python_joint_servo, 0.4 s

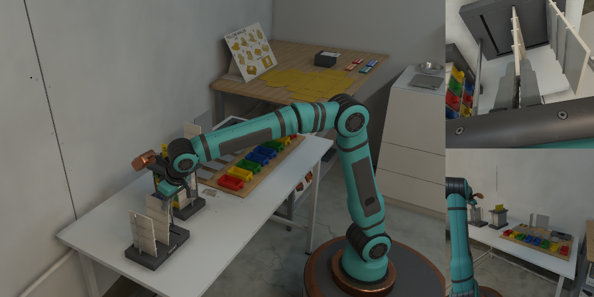R joints -26 12 88 -13 64 52, 782 307 192, 34 -6 -94, 36 93 7, 4. Base. Camera 350 1400 1045, 18 -86 -48, -98 -20 -2
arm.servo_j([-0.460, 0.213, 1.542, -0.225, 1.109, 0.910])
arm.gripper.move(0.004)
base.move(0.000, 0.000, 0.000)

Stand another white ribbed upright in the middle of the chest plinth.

arm.servo_j([-0.462, 0.268, 1.476, -0.217, 1.200, 0.899])
arm.gripper.move(0.000)
